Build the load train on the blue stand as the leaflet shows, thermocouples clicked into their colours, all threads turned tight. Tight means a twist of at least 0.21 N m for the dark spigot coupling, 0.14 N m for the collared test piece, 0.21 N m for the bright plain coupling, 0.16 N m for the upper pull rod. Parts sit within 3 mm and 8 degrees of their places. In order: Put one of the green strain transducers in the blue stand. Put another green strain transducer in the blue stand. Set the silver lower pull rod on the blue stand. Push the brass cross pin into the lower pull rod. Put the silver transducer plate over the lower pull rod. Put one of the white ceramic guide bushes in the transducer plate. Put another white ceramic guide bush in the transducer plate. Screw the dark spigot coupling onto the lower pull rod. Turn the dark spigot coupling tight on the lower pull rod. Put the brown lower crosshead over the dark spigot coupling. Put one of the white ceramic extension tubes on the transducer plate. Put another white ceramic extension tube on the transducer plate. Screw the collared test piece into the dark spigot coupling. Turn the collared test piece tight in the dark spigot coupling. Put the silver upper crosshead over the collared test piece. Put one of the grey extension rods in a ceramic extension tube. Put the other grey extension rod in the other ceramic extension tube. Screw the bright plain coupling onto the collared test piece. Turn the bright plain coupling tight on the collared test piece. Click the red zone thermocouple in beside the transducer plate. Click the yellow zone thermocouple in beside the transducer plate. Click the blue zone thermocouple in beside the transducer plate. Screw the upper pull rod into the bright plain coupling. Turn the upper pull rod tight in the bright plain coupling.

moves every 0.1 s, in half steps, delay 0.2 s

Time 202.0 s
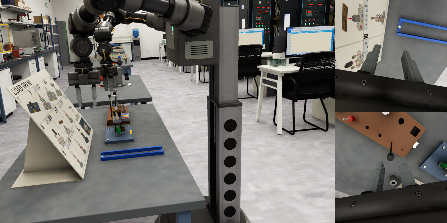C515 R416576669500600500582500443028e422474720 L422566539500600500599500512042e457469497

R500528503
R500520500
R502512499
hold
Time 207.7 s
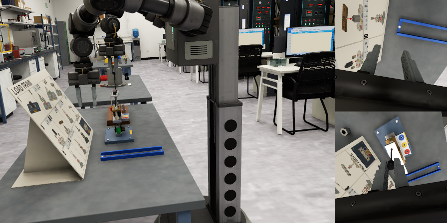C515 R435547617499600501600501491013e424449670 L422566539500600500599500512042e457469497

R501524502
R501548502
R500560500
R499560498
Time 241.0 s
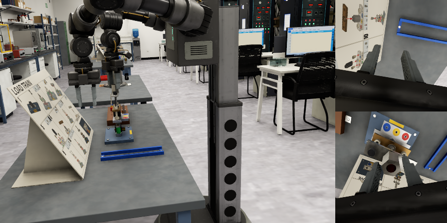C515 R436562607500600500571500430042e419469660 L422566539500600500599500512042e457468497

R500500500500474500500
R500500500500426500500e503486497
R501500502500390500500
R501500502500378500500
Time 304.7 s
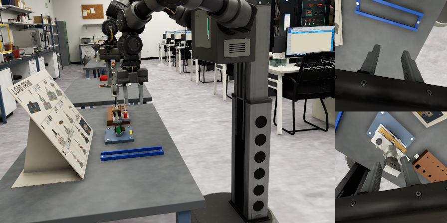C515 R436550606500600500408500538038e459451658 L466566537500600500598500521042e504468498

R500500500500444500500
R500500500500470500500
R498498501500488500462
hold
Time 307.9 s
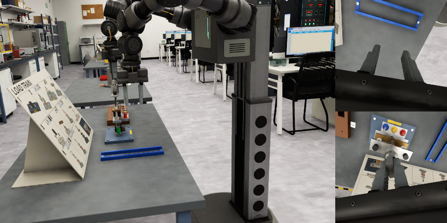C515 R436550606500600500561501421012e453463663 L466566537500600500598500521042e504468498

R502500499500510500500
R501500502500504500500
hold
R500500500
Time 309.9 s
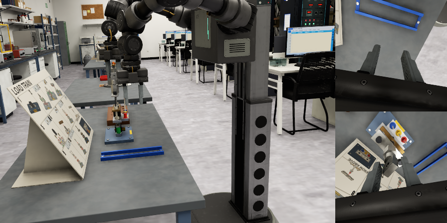C515 R436550606500600500596500473038e454458662 L466566537500600500598500521042e504468498

R500498500500376500500e519470485
R500498500500376500500e514478489
R500498500500376500500e506490495
R501500502500374500500e500500500
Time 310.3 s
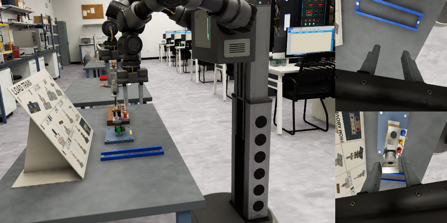C515 R436550606500600500581500559038e458452659 L466566537500600500598500521042e504468498

R498500501500374500500e498502501
R498500501500376500500e500500500
R500500500500378500500e502498499
R501500502500376500500e500500500
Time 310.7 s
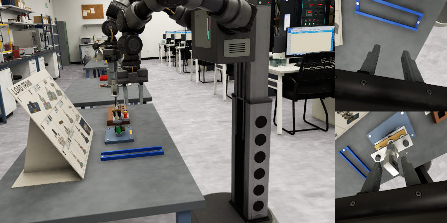C515 R436550606500600500516500599038e459451659 L466566537500600500598500521042e504468498

R501500502500376500500e499502498
R500500500500376500500e500500500
R500500500500376500500e500500500
R500498500500380500500e498502501
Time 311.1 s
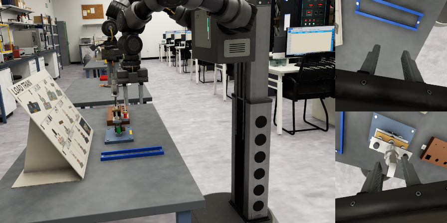C515 R436550607500600500433500574038e459451659 L466566537500600500598500521042e504468498

R500498500500400500500
R500500500500426500500e502498499
R500500500500458500500
R500500500500482500462
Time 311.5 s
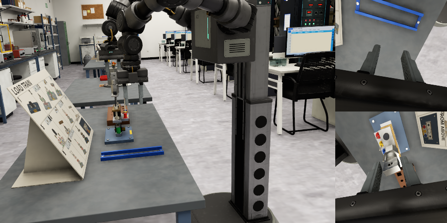C515 R436550606500600500400500490038e459450659 L466566537500600500598500521042e504468498

R500500500500494500500
hold
hold
R501500502500510500500
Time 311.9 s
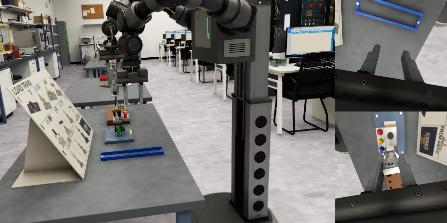C515 R436550606500600500404500470028e459450658 L466566537500600500598500521042e504468498

R501500502500550500500
R500500500500594500500
R500500500500620500500
R500500500500624500500
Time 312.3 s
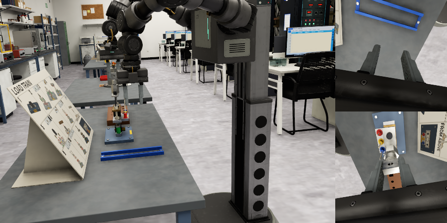C515 R436550606499600500403499476028e459451659 L466566537500600500598500521042e504468498

R501500502500624500500
R501500502500624500500
R503500500500624500500e488526507
R502500499500624500500
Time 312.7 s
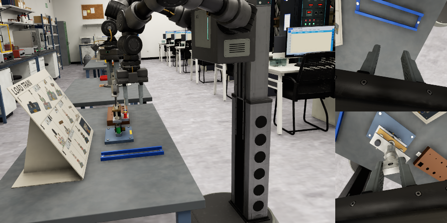C515 R436550606500600500424499565028e455457661 L466566537500600500598500521042e504468498

R500500500500624500500e496510501
R501500502500624500500e498504501
R503500500500624500500e501498502
R502500499500624500500e500502500
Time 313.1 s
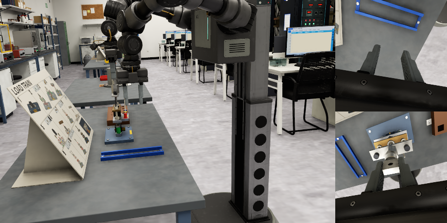C515 R436550606500600500503500600028e453462662 L466566537500600500598500521042e504468498

R500500500500624500500e500500500
R500500500500624500500e500500500
R500500500500624500500e500502500
R502500499500624500500e502498499
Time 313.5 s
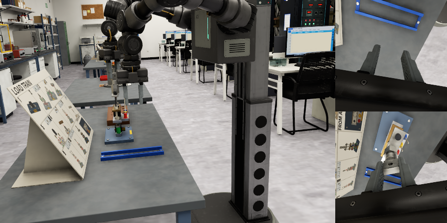C515 R436550607500600500580500560028e453462663 L466566537500600500598500521042e504468498

R502500499500626500500e500500500
R500500500500624500500e500500500
R500500500500624500500
R500500500500620500500e498504501
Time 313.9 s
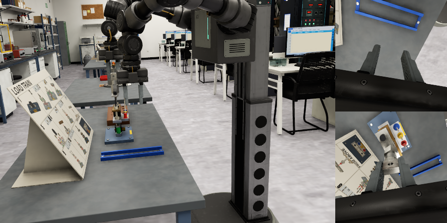C515 R436550606500600500597501475028e453462662 L466566537500600500598500521042e504468498

R501500502500600500500e501496502
R501500502500572500500
R501500502500542500500
R500500500500520500500
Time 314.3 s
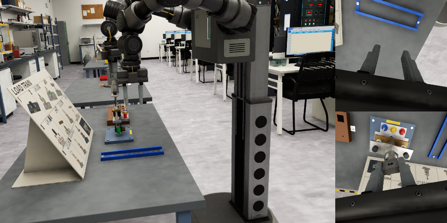C515 R436550606500600500554500416028e453462663 L466566537500600500598500521042e504468498

hold
hold
hold
hold
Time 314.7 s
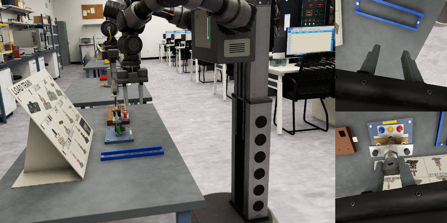C515 R436550607500600500529500404028e452463663 L466566537500600500598500521042e504468498

hold
hold
R500502500
hold
hold
R500502500500500500510
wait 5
R500498500500474500500
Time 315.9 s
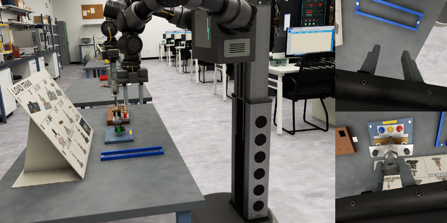C515 R436550606500600500529500404034e452464663 L466566537500600500598500521042e504468498

R500498500500426500500
R500498500500390500500e511474494
R501500502500378500500
R501500502500376500500
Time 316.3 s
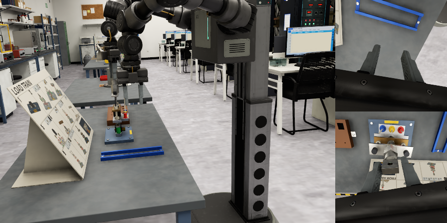C515 R436551606500600500542500409038e453463663 L466566537500600500598500521042e504468498

R500500500500376500500e516470487
R500500500502376499500
R500498500500376500500
R500498500500376500500
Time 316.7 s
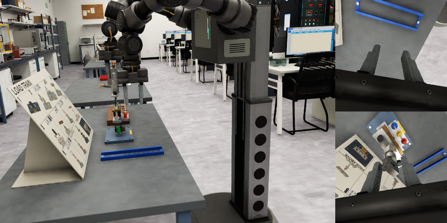C515 R436551606500600500596500474038e455457661 L466566537500600500598500521042e504468498

R501500502500376500500
R501500502500378500500e509486492
R500500500500376500500e503494497
R500498500500376500500e498502501
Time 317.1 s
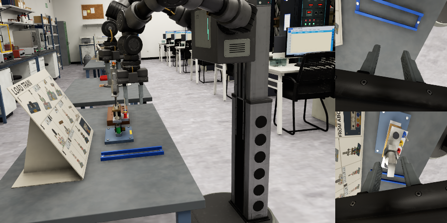C515 R436551606500600500574500568038e458452659 L466566537500600500598500521042e504468498

R500498500500376500500e498502501
R500500500500376500500e501498502
R500500500500374500500e500500500
R500500500500376500500e498502501
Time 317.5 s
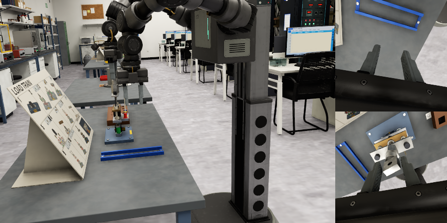C515 R436550606500600500505500600038e459451659 L466566537500600500598500521042e504468498

R500500500500376500500e500500500
R498500501500374500500e500498500
R501500502500376500500e498502501
R501500502500390500500
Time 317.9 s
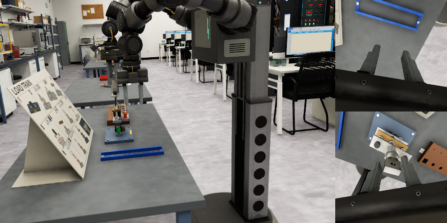C515 R436551606500600500418500558038e459451658 L466566537500600500598500521042e504468498

R500500500500412500500e500502500
R500498500500442500500e495506504
R500500500500470500500
R498500501500490500462
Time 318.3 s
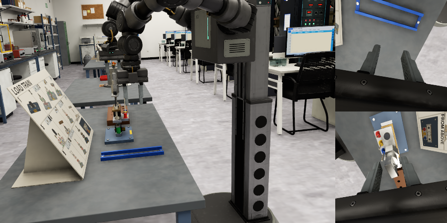C515 R436551606499600500401500484038e459451658 L466566537500600500598500521042e504468498

R500500500
hold
hold
hold
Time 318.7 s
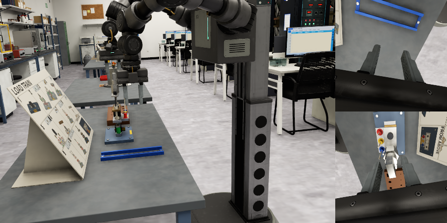C515 R436551606500600500404500471031e458452659 L466566537500600500598500521042e504468498

hold
R500500500500526500500
R500500500500574500500
R500500500500610500500
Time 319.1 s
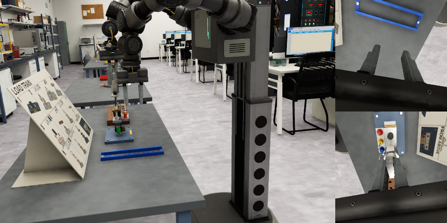C515 R436551606500600500404500471012e458451659 L466566537500600500598500521042e504468498

R501500502500622500500
R501500502500624500500
R501500502500626500500
R502500499500624500500
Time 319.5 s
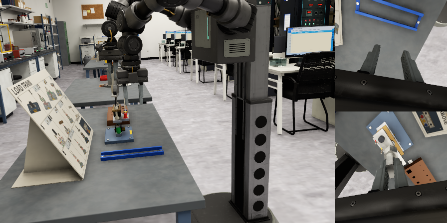C515 R436551606500600500407499536012e456456661 L466566537500600500598500521042e504468498

R502500499500624500500e491522505
R501500502500624500500e497506503
R501500502500624500500e500500503
R503500500500622500500e500500500
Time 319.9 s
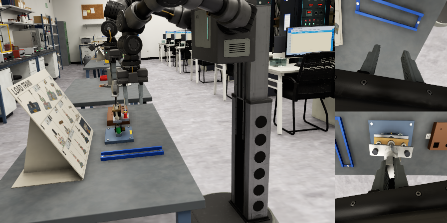C515 R436551606499600501470499595012e453462662 L466566537500600500598500521042e504468498

R502500499500624500500e502500499
R502500499500624500500e500502500
R500500500500624500500e500500500
R500500500500624500500e498502501
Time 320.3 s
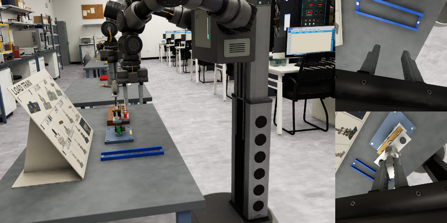C515 R436551607499600500556500583012e453462663 L466566537500600500598500521042e504468498

R500500500500624500500e500500500
R502500499500626500500e501498502
R502500499500624500500e500502500
R500500500500624500500e502498499
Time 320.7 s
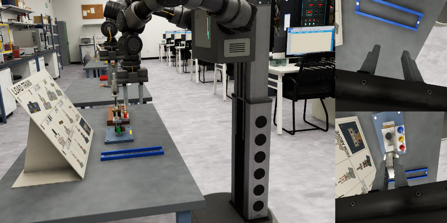C515 R436551607500600501600500509012e453462662 L466566537500600500598500521042e504468498

R500500500498624501500
R500500500498612501500e495512504
R500500500500586500500
R500498500500558500500
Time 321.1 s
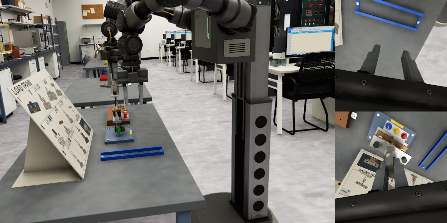C515 R436551606500600501569501428012e453463663 L466566537500600500598500521042e504468498

R500498500500530500500
hold
R500498500500502500500
hold
